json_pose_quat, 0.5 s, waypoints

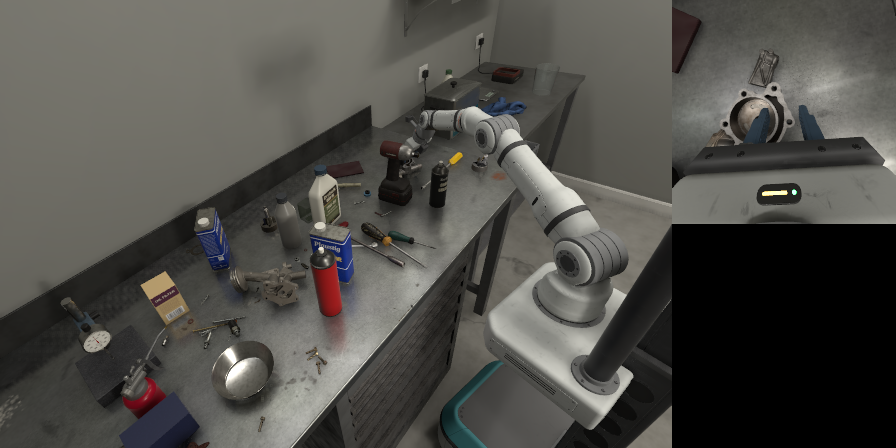R 860 -242 35, 47 1 -88, 3 -100 1, 42. Base. Camera -107 782 853, 65 -41 -64, -60 -79 -10
{"arm": {"position": [0.860, -0.242, 0.035], "rotation": [0.000, 0.970, 0.017, 0.244], "gripper": 0.042}, "base": [0.000, 0.000, 0.000]}

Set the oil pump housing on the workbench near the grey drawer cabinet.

{"arm": {"position": [0.860, -0.242, 0.032], "gripper": 0.002}}
